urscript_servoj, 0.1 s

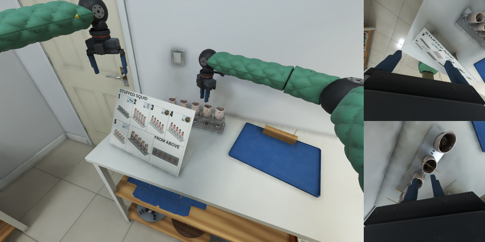R joints 87 31 -87 83 87 -91 -65, 905 -120 180, -1 0 -100, -89 -45 1, 32. L joints 105 51 -92 97 -79 98 -133, 806 300 374, 0 0 -100, 0 -100 0, 110. Torso joints 726. Base. Camera 153 2 636, 77 0 -63, 0 -100 0
servoj([1.5219, 0.5409, -1.5265, 1.4401, 1.5221, -1.5804, -1.1388]) # right
rq_move(181) # right
servoj([1.8412, 0.8815, -1.6129, 1.6987, -1.3862, 1.7083, -2.3154]) # left
rq_move(0) # left
set_torso([0.726])
set_base([0.000, 0.000, 0.0000])

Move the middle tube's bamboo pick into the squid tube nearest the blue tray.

servoj([1.5223, 0.5273, -1.5405, 1.4309, 1.5168, -1.5628, -1.2997]) # right
rq_move(188) # right
servoj([1.8347, 0.8838, -1.6157, 1.7034, -1.3912, 1.7006, -2.3144]) # left
set_torso([0.733])
set_base([0.000, 0.000, -0.0001])
